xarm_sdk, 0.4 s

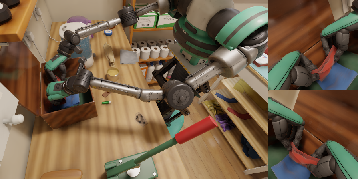R 699 -46 93, 7 28 -96, 93 34 17, 3, tips 16 35 125, 22 54 127, 4 52 126, -13 48 122, -28 49 109. L 691 37 96, 10 -28 -96, -95 25 -18, 0, tips 17 -37 126, 24 -53 126, 6 -50 127, -13 -47 122, -28 -48 109. Base. Camera 547 470 614, -28 -57 -78, -94 33 10
right.set_servo_cartesian([699.4, -46.5, 93.1, 170.1, -13.4, 112.4])
right.set_gripper_position(24)
right.move_thumb(15.9, 35.3, 125.0)
right.move_index(21.6, 54.4, 126.8)
right.move_middle(4.5, 51.6, 125.6)
right.move_ring(-12.8, 47.6, 122.1)
right.move_little(-27.8, 49.5, 108.7)
left.set_servo_cartesian([690.8, 36.9, 96.1, -169.6, -13.7, -107.4])
left.set_gripper_position(0)
left.move_thumb(17.0, -37.0, 125.6)
left.move_index(23.7, -52.8, 126.5)
left.move_middle(5.8, -49.7, 126.9)
left.move_ring(-12.7, -47.1, 121.9)
left.move_little(-27.8, -48.5, 109.3)
base.move(0.0, 0.0, 0.0)

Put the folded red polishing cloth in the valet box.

right.set_servo_cartesian([683.4, -49.3, 73.5, 177.6, -15.6, 110.6])
right.set_gripper_position(0)
right.move_thumb(18.2, 67.2, 110.6)
right.move_index(19.3, 34.1, 118.4)
right.move_middle(4.8, 43.8, 121.6)
right.move_ring(-12.7, 47.6, 121.6)
left.set_servo_cartesian([674.2, 37.7, 75.9, -177.1, -16.5, -105.4])
left.move_thumb(19.0, -70.3, 110.5)
left.move_index(18.6, -32.3, 117.2)
left.move_middle(5.1, -38.6, 121.0)
left.move_ring(-12.7, -47.6, 121.6)
left.move_little(-27.7, -49.2, 109.3)
base.move(0.1, 0.0, 0.0)
